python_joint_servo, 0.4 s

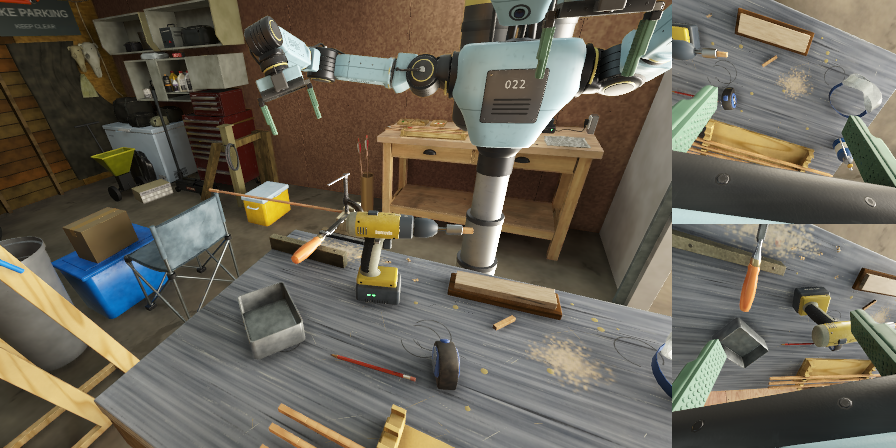R joints 24 97 -8 91 117 -98 -20, 343 -516 397, 12 34 -93, -43 86 26, 110. L joints 128 18 -98 83 -55 98 -115, 417 58 506, 0 0 -100, 0 100 0, 110. Torso joints 566. Camera 1090 -116 568, -80 -33 -50, -35 94 -6
right.servo_j([0.412, 1.691, -0.138, 1.591, 2.045, -1.705, -0.354])
right.gripper.move(0.110)
left.servo_j([2.227, 0.320, -1.712, 1.453, -0.961, 1.717, -2.007])
left.gripper.move(0.110)
torso.move(0.566)

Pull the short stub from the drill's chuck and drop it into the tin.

right.servo_j([0.737, 1.453, -0.452, 1.535, 1.985, -1.718, -0.634])
left.servo_j([2.226, 0.322, -1.712, 1.454, -0.963, 1.717, -2.007])
